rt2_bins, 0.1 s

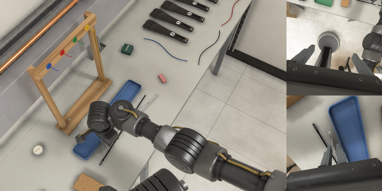R 709 -253 32, 1 2 -100, 99 -17 0, 14. L 384 -51 456, 0 0 -100, 0 -100 0, 110. Camera 357 22 1079, 28 -43 -86, -84 -54 -1

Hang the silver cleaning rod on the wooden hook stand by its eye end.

0 128 128 126 128 128 128 223 128 128 128 128 128 128 0
